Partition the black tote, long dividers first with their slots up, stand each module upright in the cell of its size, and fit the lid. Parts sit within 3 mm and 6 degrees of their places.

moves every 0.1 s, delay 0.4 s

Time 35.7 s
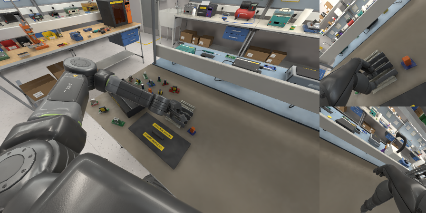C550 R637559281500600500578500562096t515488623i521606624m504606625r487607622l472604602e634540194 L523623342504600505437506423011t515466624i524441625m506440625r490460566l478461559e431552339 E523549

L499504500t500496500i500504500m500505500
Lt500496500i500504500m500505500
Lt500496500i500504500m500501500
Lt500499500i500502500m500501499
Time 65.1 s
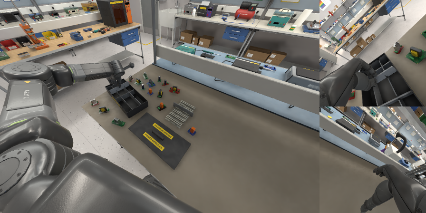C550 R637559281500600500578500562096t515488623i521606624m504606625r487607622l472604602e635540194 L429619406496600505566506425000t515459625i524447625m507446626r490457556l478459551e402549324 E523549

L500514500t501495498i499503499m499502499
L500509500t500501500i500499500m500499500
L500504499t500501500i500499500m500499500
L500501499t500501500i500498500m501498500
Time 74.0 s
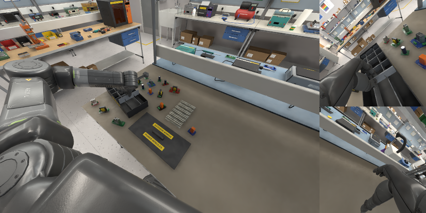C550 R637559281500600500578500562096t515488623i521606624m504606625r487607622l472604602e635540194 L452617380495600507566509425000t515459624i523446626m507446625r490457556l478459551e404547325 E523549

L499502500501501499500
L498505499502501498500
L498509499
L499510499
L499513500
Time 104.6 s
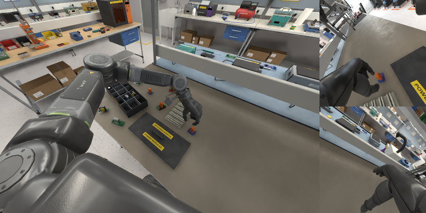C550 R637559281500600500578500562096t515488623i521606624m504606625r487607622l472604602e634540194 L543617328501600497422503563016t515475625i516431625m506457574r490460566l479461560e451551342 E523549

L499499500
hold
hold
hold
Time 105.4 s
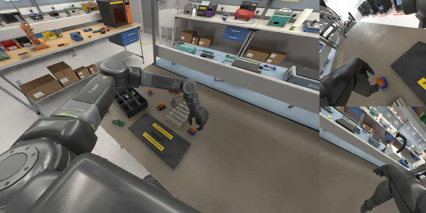C550 R637559281500600500578500562096t515488623i521606624m504606625r487607622l472604602e634540194 L548622325501600498432502573016t515475625i516431625m506457574r490460566l479461560e458556341 E523549

hold
L499504499
L499510499
L499513499
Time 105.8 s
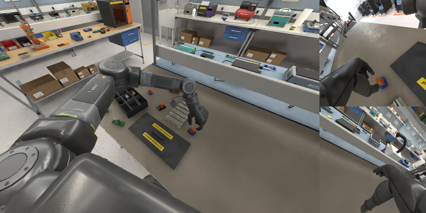C550 R637559281500600500578500562096t515488623i521606624m504606625r487607622l472604602e634540194 L548622325501600499432502573016t515475625i516431625m506457574r490460566l479461560e458556341 E523549

L499512500t500496500i499501500
L499510500t500494500i499503500
L499507500i500504500
L499503500t500495500i500504500
Lt500495500i500504500
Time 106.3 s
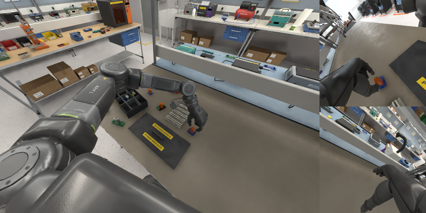C550 R637559281500600500578500562096t515488623i521606624m504606625r487607622l472604602e634540194 L548625325501600498432502573016t515475625i516431625m506457574r490460566l479461560e458558341 E523549

Lt500495500i500504500
Lt500499500i500501500
Lt500494498i501506499m500500499l500500499
L499494500t501489496i502511497m500500497r500500497l501500497
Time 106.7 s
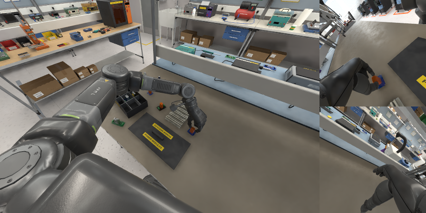C550 R637559281500600500578500562096t515488623i521606624m504606625r487607622l472604602e634540194 L548628325501600498432502573009t515469625i515434625m506457574r490460566l478461560e459560341 E523549

L499484500t501486495i502514495e500487502
L498470500m500500497r500500497l501499497
L497458501500498500500t501485496i502514496m500500497r500500497l501500497
L486457507500491500500m500500497r500500497l500500498
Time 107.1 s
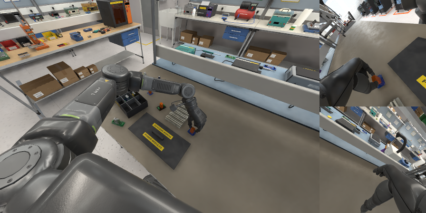C550 R637559281500600500578500562096t515488623i521606624m504606625r487607622l472604602e634540194 L548628325501600499432502573005t515467625i515436626m506457573r490460566l478461559e459560341 E523549

L470468516500480500500m500500497r500500497l500500498e458476500
L453483526500471500500e437476495
L445492530500465500500t502486495i502515495m500500497r500499497l500499498
L442496532500463500500
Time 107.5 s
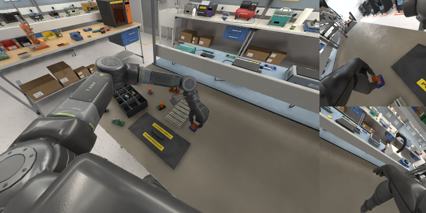C550 R637559281500600500578500562096t515488623i521606624m504606625r487607622l472604602e634540194 L547615326501600499431502572004t515466624i515436625m506456569r490460561l479461555e457553342 E523549

L442500531499462500500m500500497l500499498
Re500502499 L444499531500463500500m500499498r499499499e441488475
L444499531500462500500e447490472
L444499531500463500500e451495470
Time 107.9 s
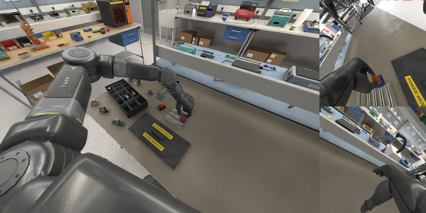C550 R637559281500600500578500562096t515488623i521606624m504606625r487607622l472604602e634540194 L530610336502600500408502539004t515466624i515436625m506456566r491459558l479460553e436545340 E523549

L443499532500462500500m500499499r500499499l500499499e456501469
L443500532500462501500e460505469
L444500532500462501500e465508470
L444499533500463501500e472509473
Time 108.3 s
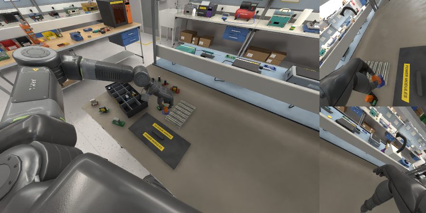C550 R637559281500600500578500562096t515488623i521606624m504606625r487607622l472604602e634540194 L507610348502600500401502488005t515466624i515436625m506456563r490458557l478459551e412540330 E523549

L443499533500462501500e476509475
L444499533500462501500e480508478
L443500533500462501500e486507482
L444500534500462501500e490505488
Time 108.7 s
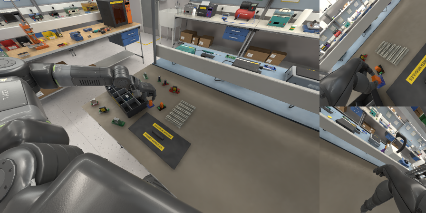C550 R637559281500600500578500562096t515488623i521606624m504606625r487607622l472604602e635540194 L485609361502600501420502441005t515466624i515436625m506455563r490458556l478458551e396542318 E523549

L444500533500462501500e494503492
L443499534500461501500e497501498
L444499533500462501500e501499502
L443499533500462501500e505497506
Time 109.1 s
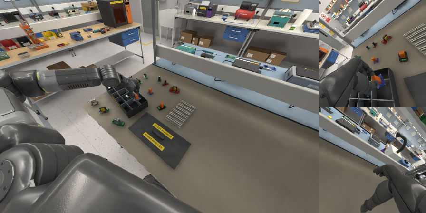C550 R637559281500600500578500562096t515488623i521606624m504606625r487607622l472604602e635540194 L463609373502600502459502409005t515466624i515436625m506455563r490458556l478458551e388545308 E523549

L444500533500462501500
L446499533500463501500
L449499531500465501500
L459501525500472501500
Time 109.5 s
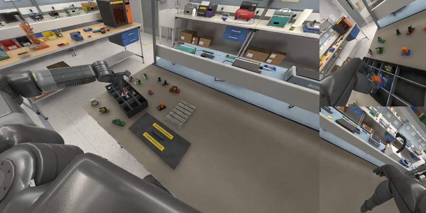C550 R637559281500600500578500562096t515488623i521606624m504606625r487607622l472604602e635540194 L440609386501600502510502401005t515466624i515436625m506455563r490458556l478458551e386546306 E523549

L474505516499481501500
L488506508499490501500
L496503503
hold
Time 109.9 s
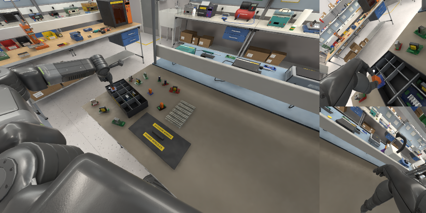C550 R637559281500600500578500562096t515488623i521606624m504606625r487607622l472604602e635540194 L419609398500600502556502417005t515466624i515436625m506455563r490458556l478458551e390545311 E523549

hold
L501499500
hold
hold
